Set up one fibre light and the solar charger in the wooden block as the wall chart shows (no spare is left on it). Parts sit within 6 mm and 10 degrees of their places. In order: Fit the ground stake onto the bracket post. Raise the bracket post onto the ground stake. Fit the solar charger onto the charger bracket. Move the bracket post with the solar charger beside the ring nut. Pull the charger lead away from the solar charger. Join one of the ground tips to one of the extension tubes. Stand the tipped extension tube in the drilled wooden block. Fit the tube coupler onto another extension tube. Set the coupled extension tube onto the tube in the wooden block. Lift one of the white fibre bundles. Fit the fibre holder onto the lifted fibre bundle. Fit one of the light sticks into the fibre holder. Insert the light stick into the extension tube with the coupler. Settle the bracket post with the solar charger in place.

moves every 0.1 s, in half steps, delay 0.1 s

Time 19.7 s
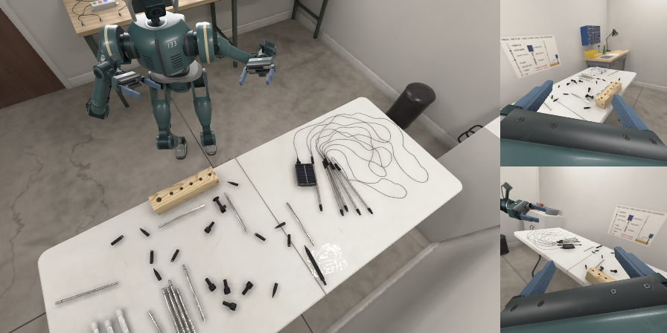C561 R409676432589507456462459417110e321735463 L513675445470507405411533530110e523728547

hold
L505504503501500492500
L514510507499498477493
L523516512498498464500
L530520516498498454495
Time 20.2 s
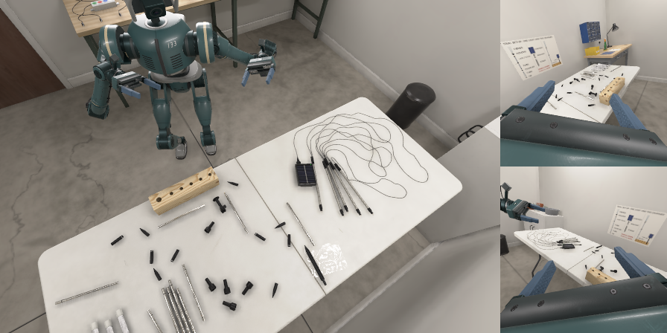C561 R409676432589507456462459417110e321735463 L517677447473512404418550529099e523728547

L535522520497498444500
L540526521499498438495
L541528523501500433500
L542528524502502432495
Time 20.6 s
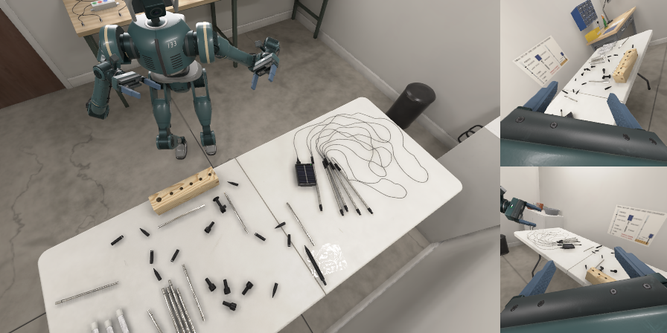C561 R409676432589507456462459417110e321735463 L524682451480521404444578529093e521729549

L542528524505504432500e497496515
L541528523506506434495e499494517
L541528523506508434500e499496514
L542528524508510435495e498498513
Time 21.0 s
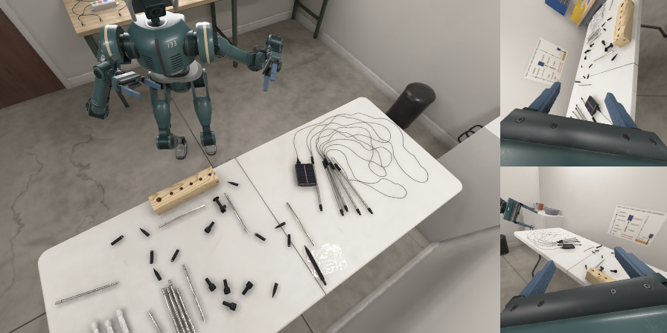C561 R409676432589507456462459417110e321735462 L534689457491534406495594534079e521729552

L545528525509512434500e498496513
L542528524512514434495
L541528523513516436500
L542528524513518436495
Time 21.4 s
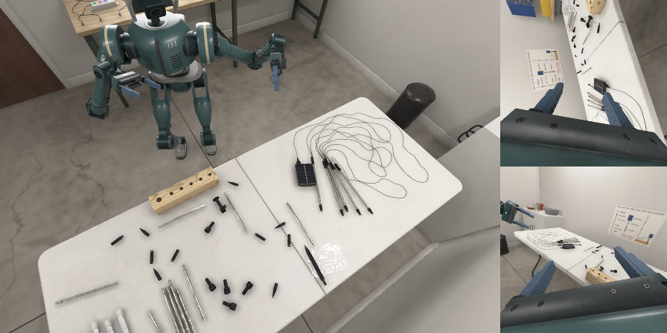C561 R409676432589507456462459417110e321735462 L542694462499543410537584540073e520728554

L543528526515518437500
L543528526517520437495
L541526526519522439500
L541526526520522441495e500486518
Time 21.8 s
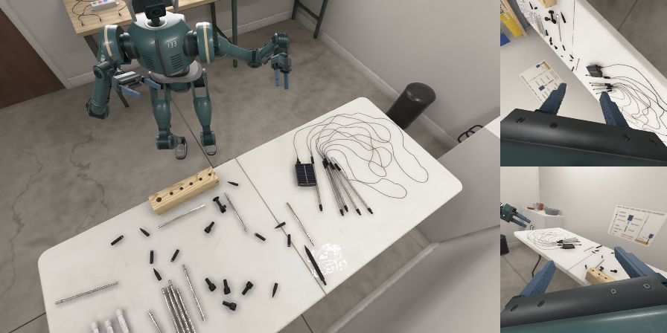C561 R409676432589507456462459417110e321735462 L551700468508553416575552540063e520727556

L541528526521524442500
L542526524524526442494
L543526526526528444500
L541526526527528445495
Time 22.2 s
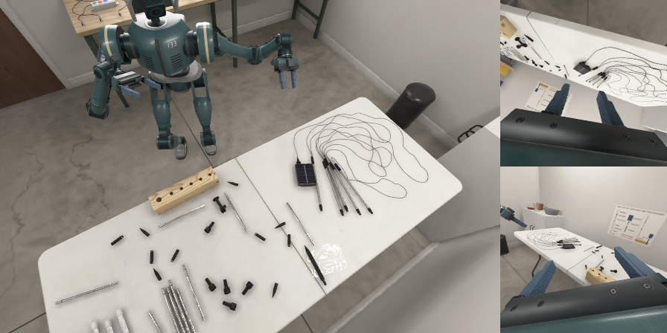C561 R409676432589507456462459417110e321735462 L560706473517562423595509529052e520724560

L542528527528530447500
L542526527528532447495
L542526527531532450500e500480518
L541526526532532451500e501478520
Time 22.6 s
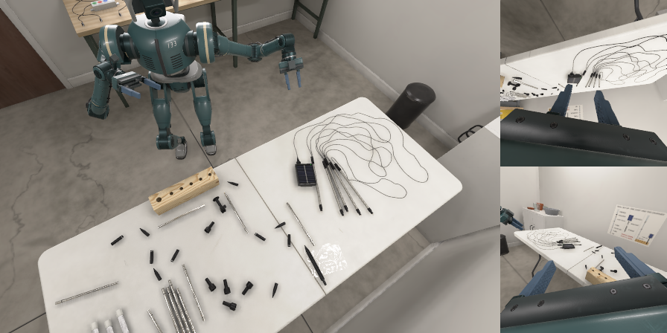C561 R409676432589507456462459417110e321735463 L569711479526569433595468504042e520721563

L543526526533534453500
L542526527535536454500
L542526527536538456500
L542526527537538457497e503492503
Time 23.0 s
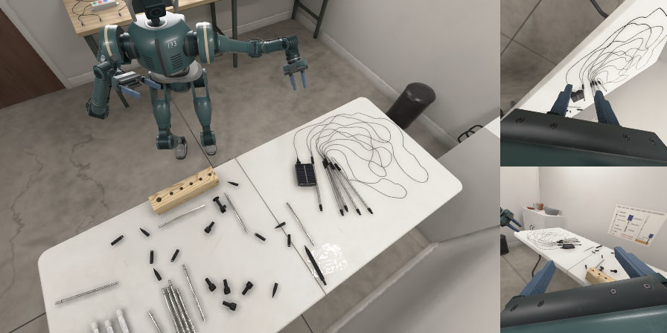C561 R409676432589507456462459417110e321735462 L579718486535576445572441464042e520717566

L542526527539538459497e503498497
L541524526538538462500e502498499
L539524527540538463500e503498495
L540524529542538466500e503498495
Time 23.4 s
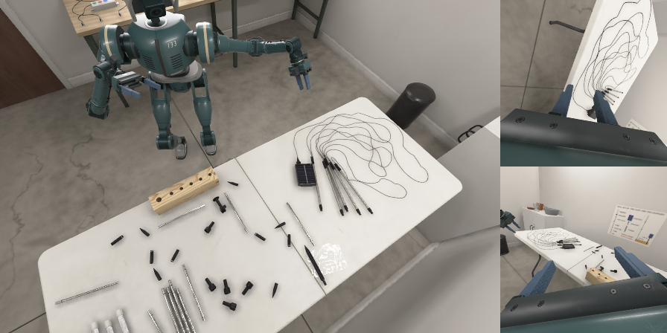C561 R409676432589507456462459417110e321735463 L587722491542579455544439434039e521716565

L542526527544540468500e506498492
L542524527545540469500e506492498
L540524529546542471500e506496495
L540524529546542474500e506494495
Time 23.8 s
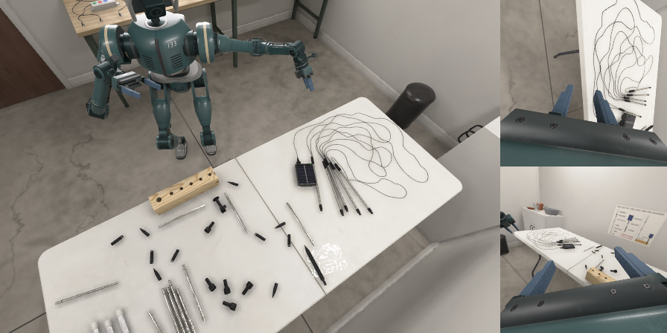C561 R409676432589507456462459417110e321735463 L596728497549582469508461408039e522715564

L539522527544538478500e506496492
L535520525541536480500e506498492
L528518521535530486500e505494496
L524516516529524488500
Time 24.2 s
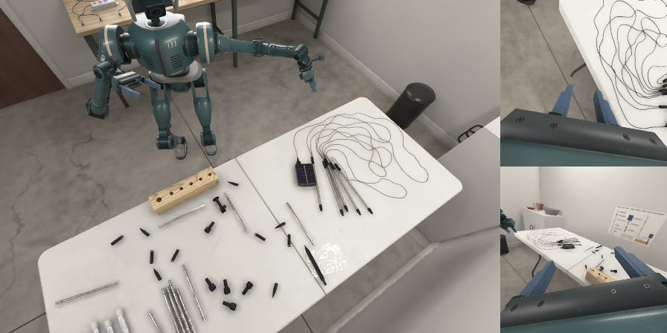C561 R409676432589507456462459417110e321735462 L603732503554582481479491403039e524714563

L516508510519516492500
L507504505
hold
hold
